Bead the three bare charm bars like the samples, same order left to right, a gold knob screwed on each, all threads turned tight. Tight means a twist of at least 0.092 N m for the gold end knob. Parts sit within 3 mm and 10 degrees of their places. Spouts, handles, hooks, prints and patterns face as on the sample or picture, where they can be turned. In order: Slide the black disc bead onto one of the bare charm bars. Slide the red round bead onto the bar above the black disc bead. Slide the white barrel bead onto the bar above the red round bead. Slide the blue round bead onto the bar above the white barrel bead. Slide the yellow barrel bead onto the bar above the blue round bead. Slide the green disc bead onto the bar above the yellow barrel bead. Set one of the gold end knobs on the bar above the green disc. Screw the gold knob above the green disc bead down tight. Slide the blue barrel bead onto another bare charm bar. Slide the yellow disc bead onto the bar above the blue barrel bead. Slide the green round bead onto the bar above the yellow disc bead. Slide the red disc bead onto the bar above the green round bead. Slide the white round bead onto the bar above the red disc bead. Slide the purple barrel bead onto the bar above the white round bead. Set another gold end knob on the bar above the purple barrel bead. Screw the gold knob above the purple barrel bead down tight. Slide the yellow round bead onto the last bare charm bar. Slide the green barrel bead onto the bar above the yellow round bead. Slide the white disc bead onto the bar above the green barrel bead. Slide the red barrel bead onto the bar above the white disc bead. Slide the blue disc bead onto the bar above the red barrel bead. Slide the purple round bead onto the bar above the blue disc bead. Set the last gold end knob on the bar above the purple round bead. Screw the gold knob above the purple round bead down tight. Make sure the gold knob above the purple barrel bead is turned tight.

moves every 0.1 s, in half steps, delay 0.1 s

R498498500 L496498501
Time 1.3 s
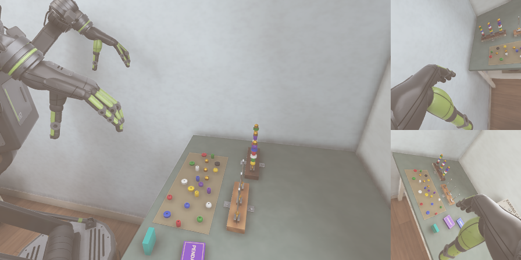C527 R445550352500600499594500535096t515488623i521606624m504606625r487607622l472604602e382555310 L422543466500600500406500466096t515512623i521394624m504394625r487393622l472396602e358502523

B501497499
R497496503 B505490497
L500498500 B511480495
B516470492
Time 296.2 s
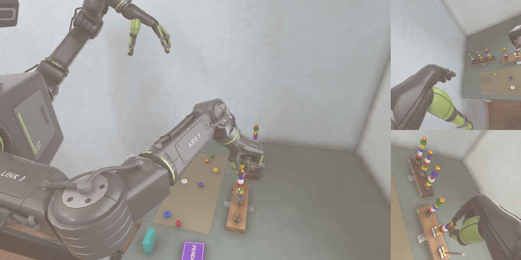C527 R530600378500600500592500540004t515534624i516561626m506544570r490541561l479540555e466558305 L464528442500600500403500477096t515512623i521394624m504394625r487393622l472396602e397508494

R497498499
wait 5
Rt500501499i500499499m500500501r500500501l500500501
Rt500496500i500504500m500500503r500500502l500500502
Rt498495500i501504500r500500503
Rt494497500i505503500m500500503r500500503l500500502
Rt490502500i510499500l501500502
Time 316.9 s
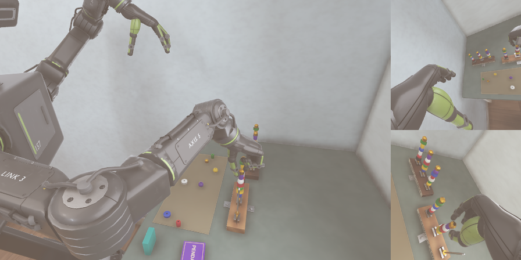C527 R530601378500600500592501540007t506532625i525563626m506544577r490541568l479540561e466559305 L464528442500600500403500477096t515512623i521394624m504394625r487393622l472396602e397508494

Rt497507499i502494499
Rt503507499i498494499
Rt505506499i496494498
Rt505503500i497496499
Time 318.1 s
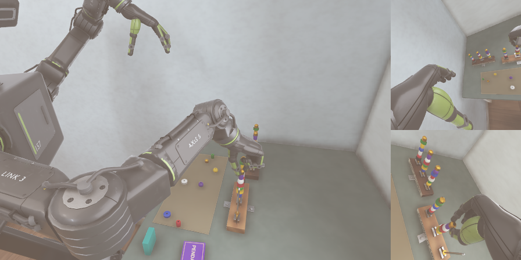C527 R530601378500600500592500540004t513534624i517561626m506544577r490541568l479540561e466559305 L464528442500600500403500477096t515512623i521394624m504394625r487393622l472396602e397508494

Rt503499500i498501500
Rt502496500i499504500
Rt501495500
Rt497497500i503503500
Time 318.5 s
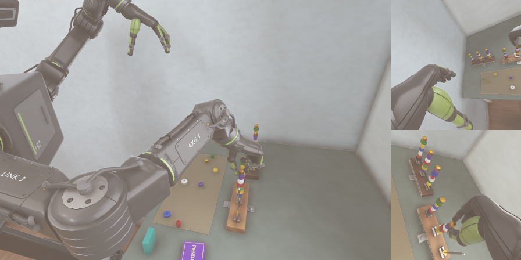C527 R530601378500600500592501540008t516531624i515564626m506544577r490541568l479540561e466559305 L464528442500600500403500477096t515512623i521394624m504394625r487393622l472396602e397508494

Rt491500500i509500500
Rt487504500i512496500
Rt489506500i511494500
Rt495507500i505494499
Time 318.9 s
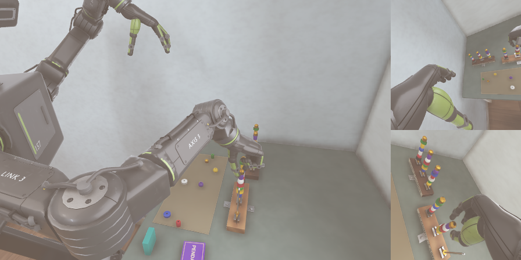C527 R530601378500600500592501540005t504533624i527562626m506544577r490541568l479540561e466559305 L464528442500600500403500477096t515512623i521394624m504394625r487393622l472396602e397508494

Rt501507500i499494499
Rt505507500i496494499
Rt506504500i496495500
Ri497497500
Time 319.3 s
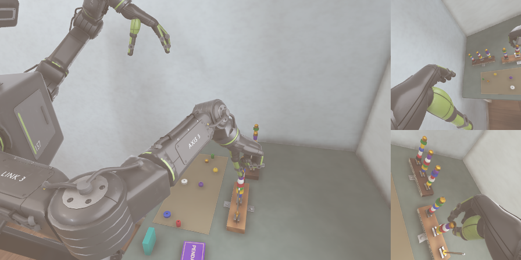C527 R530601378500600500592501540000t505539625i526557626m506544577r490541568l479540561e466559305 L464528442500600500403500477096t515512623i521394624m504394625r487393622l472396602e397508494

Rt504501499i497498499
Rt505501499i496498498
Rt507501499i496498498
Rt508501499i495498498
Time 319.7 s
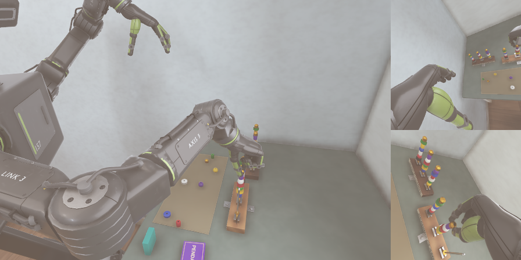C527 R530601378500600500592501540000t507537624i523559626m506544577r490541568l479540561e466559305 L464528442500600500403500477096t515512623i521394624m504394625r487393622l472396602e397508494

Rt508502499i495498499
Rt508503499i495497499
Rt507503499
Rt504499500i498500500
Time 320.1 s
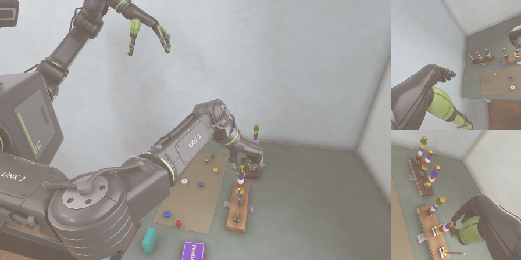C527 R530601378500600500592501540003t514535624i516561626m506544577r490541568l479540561e466559305 L464528442500600500403500477096t515512623i521394624m504394625r487393622l472396602e397508494

Rt503497500i499502500
Rt502495500i499504500
Rt499496500i501503500
Rt493498500i506502500
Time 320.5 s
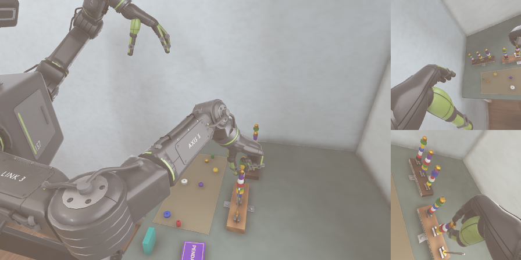C527 R530601378500600500592501540010t516530624i515565626m506544577r490541568l479540561e466559305 L464528442500600500403500477096t515512623i521394624m504394625r487393622l472396602e397508494

Rt488503500i511498500
Rt487506500i512495500
Rt492507500i507493500
Rt499507499i501493499
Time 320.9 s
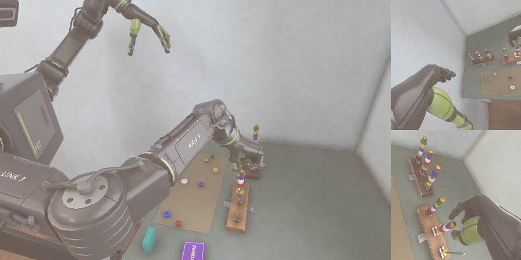C527 R530601378500600500592501540003t502534625i528561626m506544577r490541568l479540561e466559305 L464528442500600500403500477096t515512623i521394624m504394625r487393622l472396602e397508494

Rt504507500i497493499
Rt505506500i496494499
Rt505503500i497497499
Rt504502500i497498499
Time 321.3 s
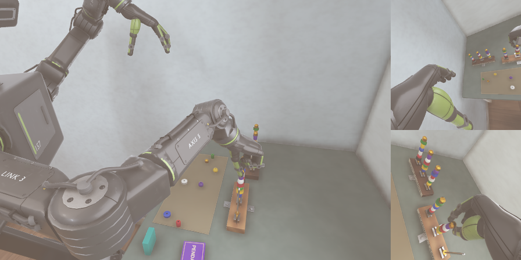C527 R530601378500600500592500540000t505539625i526557626m506544577r490541568l479540561e466559305 L464528442500600500403500477096t515512623i521394624m504394625r487393622l472396602e397508494

Rt506501499i497498499
Rt506500499i496498499
Rt507500499i495498499
Rt508501499i495498498
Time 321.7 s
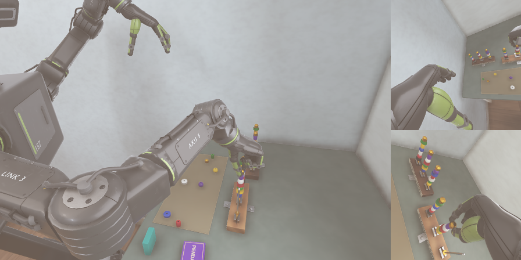C527 R530601378500600500592501540001t508536624i522559626m506544577r490541568l479540561e466559305 L464528442500600500403500477096t515512623i521394624m504394625r487393622l472396602e397508494

R497498499t508503499i495497498
Rt507504499i496496499
Rt506504499i498496499
Rt503498500i499501500
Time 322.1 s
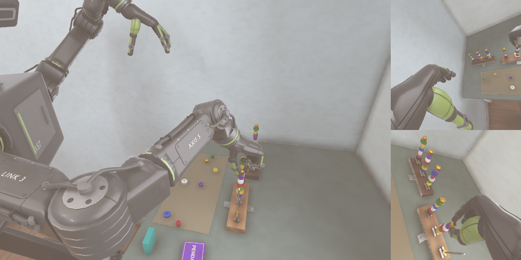C527 R530601378500600500592501540004t515535624i516561626m506544577r490541568l479540561e466559305 L464528442500600500403500477096t515512623i521394624m504394625r487393622l472396602e397508494

Rt502495500i499504500
Rt501495500i500504500
Rt495497500i504503500
Rt490501500i510499500
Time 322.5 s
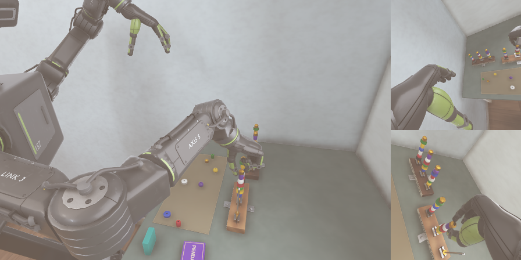C527 R530601378500600500592501540010t515530624i516565626m506544577r490541568l479540561e466559305 L464528442500600500403500477096t515512623i521394624m504394625r487393622l472396602e397508494

Rt487505500i512495500
Rt490507500i509493500
Rt496507500i503494500
Rt502507500i498494499
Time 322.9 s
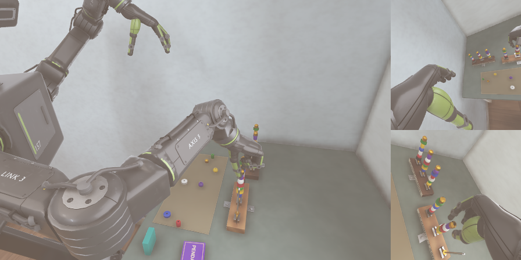C527 R530601378500600500592501540001t502536625i529559626m506544577r490541568l479540561e466559305 L464528442500600500403500477096t515512623i521394624m504394625r487393622l472396602e397508494

Rt505507499i496494498
Rt505504500
Ri497497499
Rt505501499i497498499
Rt506501499i496498499
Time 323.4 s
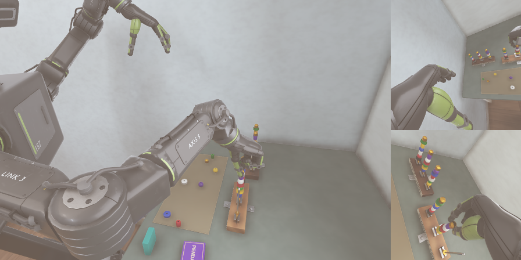C527 R530601378500600500592501540000t505539625i525557626m506544577r490541568l479540561e466559305 L464528442500600500403500477096t515512623i521394624m504394625r487393622l472396602e397508494

Rt507500499i495498499
Rt508501499i495498499
Rt508502499i495497499
Rt508503499i496497499
